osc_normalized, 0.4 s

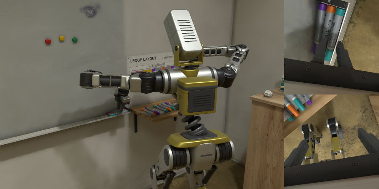R 280 -140 184, 0 0 -100, 0 -100 0, 110. L 392 309 34, 35 14 -93, -86 -35 -37, 23. Base. Camera -1252 564 608, 93 -23 -28, -24 -97 -1

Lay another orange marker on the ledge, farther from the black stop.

[0.000, 0.000, 0.000, 0.000, 0.000, 0.000, -1.00, -0.076, -0.181, 0.168, -0.041, 0.081, 0.384, 0.58, 0.000, 0.000, 0.000]
